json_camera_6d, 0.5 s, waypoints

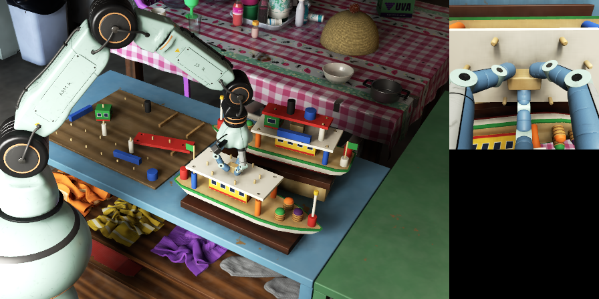R 25 48 1608, -2 80 60, -45 -54 71, 24, tips 0 -20 145, 15 7 145, -20 11 147. Base. Camera 1124, 3 -82 -57
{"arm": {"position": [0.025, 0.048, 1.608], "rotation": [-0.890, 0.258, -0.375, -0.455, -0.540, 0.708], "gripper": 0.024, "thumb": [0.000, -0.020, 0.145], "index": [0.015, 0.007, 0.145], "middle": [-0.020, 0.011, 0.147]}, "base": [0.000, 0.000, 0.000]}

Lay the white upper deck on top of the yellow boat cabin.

{"arm": {"position": [0.024, 0.056, 1.614], "rotation": [-0.890, 0.258, -0.375, -0.455, -0.540, 0.708], "gripper": 0.010, "thumb": [0.000, -0.018, 0.144], "index": [0.011, 0.007, 0.144], "middle": [-0.012, 0.007, 0.144]}, "base": [0.000, 0.000, 0.000]}
